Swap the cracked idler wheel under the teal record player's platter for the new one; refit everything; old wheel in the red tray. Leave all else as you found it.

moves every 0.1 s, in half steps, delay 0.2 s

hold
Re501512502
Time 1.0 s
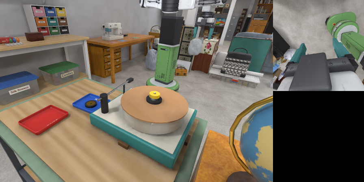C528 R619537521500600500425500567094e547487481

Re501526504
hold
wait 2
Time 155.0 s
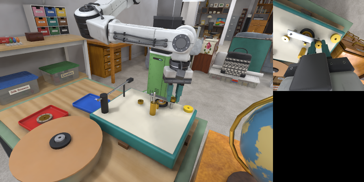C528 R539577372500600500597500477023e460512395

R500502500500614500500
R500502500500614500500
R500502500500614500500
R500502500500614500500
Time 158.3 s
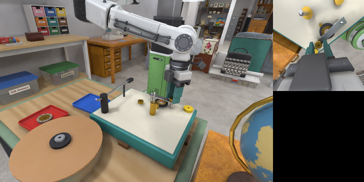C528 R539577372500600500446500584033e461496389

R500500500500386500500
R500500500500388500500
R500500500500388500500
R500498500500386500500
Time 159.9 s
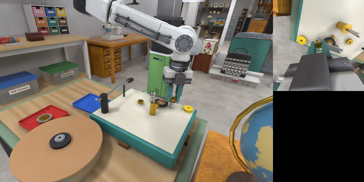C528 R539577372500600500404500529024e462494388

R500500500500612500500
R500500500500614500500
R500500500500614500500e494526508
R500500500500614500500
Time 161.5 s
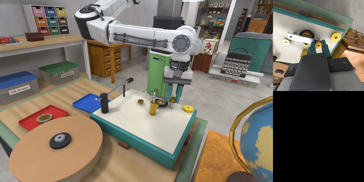C528 R539578372500600500591500458024e460514395

R500500500500614500500e504540518
R500500500500612500500
R500500500500612500500
R500500500500606500500
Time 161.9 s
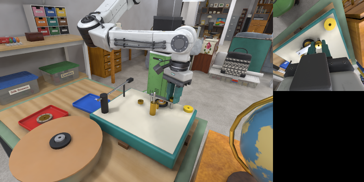C528 R539578372500600500540500409024e461522399

R500500500500568500500
R500500500500526500500
hold
hold
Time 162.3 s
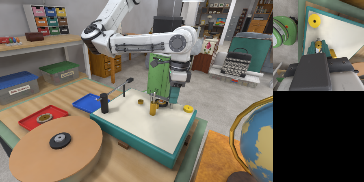C528 R539578372500600500481500402024e462527401

R500498500500500500510
R500496500500492500509
R500496500500454500500
R500498500500414500500
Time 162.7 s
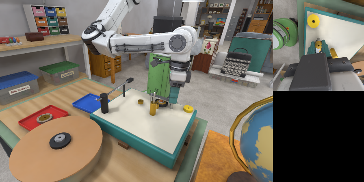C528 R539577372500600500483500401028e462526401

R500500500500392500500
R501500502500388500500
R501498502500386500500
R500498500500386500500
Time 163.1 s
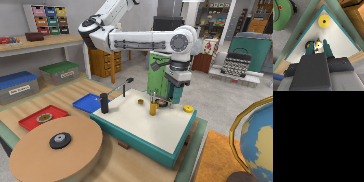C528 R539577372500600500550500414033e460519398

R500500500500388500500e496472489
R500500500500388500500
R501498502500386500500
R500498500500386500500
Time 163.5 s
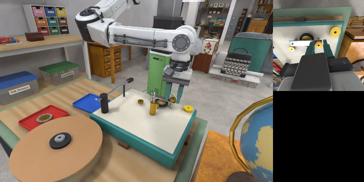C528 R539577372500600500598500478033e460512395

R500500500502386499500
R500500500502388499500
R500500500500388500500
R500498500500388500500e500480494
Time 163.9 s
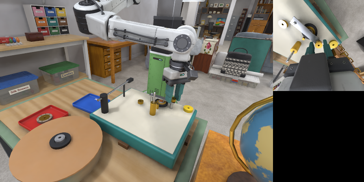C528 R539577372500600500576500564033e460505392

R501498502500386500500
R500498500500386500500
R500500500500386500500
R500500500500388500500
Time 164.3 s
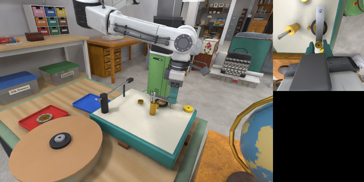C528 R539577372499600500515500599033e460501390

R501500502502388499500
R500498500502386499500
R500500500500386500500
R500498500500388500500e503490497
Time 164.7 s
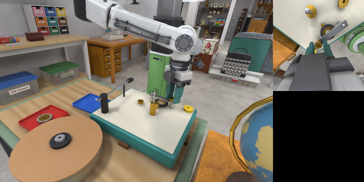C528 R539577372500600500430500572033e461496389

R500500500500388500500
R500500500500388500500
R500500500500386500500
R500498500500386500500
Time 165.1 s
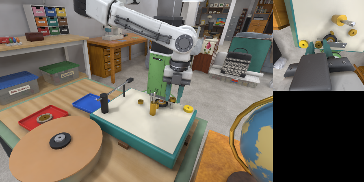C528 R539577372500600500400500509033e462493388

R500500500500386500500
R501498502500394500467
R500500500500432500500
R500502500500482500500
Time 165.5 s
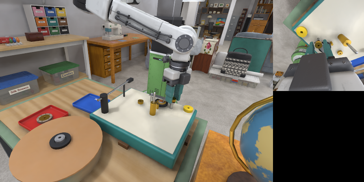C528 R539577372500600500425500434033e463489387

R500502500500542500500
R501500502500588500500
R498500501500608500500e493516504
R500500500500612500500
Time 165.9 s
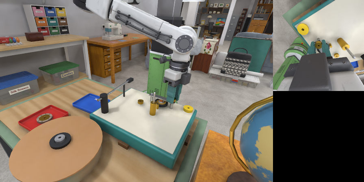C528 R539578372500600500409500460023e463490387

R500500500500614500500
R500500500500614500500
R500500500500614500500
R500500500500614500500e490522507
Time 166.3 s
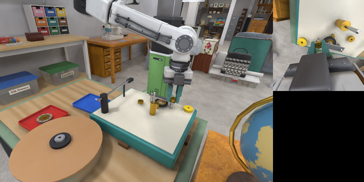C528 R539578372500600500404500530023e462493388

R500500500500614500500
R500500500500612500500
R500500500500612500500
R500500500500614500500
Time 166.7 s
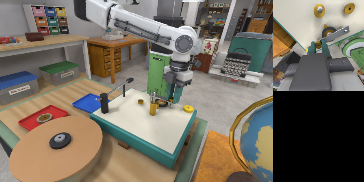C528 R539578372500600500466500594023e461497389

R500500500500614500500
R500500500500614500500e495528510
R500500500500614500500
R500500500500612500500
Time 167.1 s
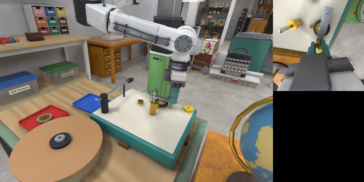C528 R539578372500600500546500589023e460502391

R500500500500612500500
R500500500500614500500
R500500500500614500500e498534513
R500500500500614500500
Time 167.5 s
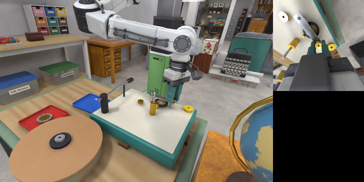C528 R539578372500600500593500537023e460507393

R500500500500614500500
R500500500500612500500
R500500500500612500500
R500500500500614500500
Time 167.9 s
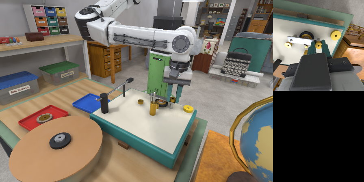C528 R539578372500600500591500458023e460514395

R500500500500614500500e506540519
R498500501500614500500
R498500501500614500500
R498500501500606500500
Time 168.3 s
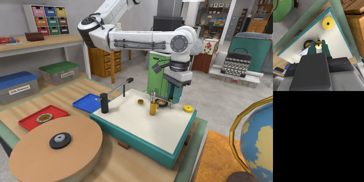C528 R539578372500600500521500402023e461522399

R500500500500568500500
hold
hold
hold
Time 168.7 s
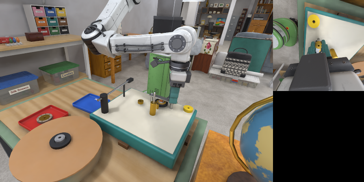C528 R539578372500600500480500402023e462527402

R498498501500500500510
R498496501500492500500
R498496501500454500500
R498496501500412500500
R500496500500390500500
R501500502500384500500
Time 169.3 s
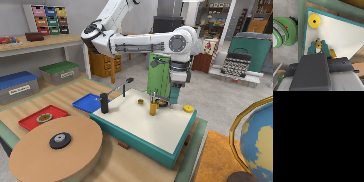C528 R538577372500600500511500401033e461523400

R501500502500386500500
R500500500500386500500
R500498500500386500500
R500498500500388500500e500472487
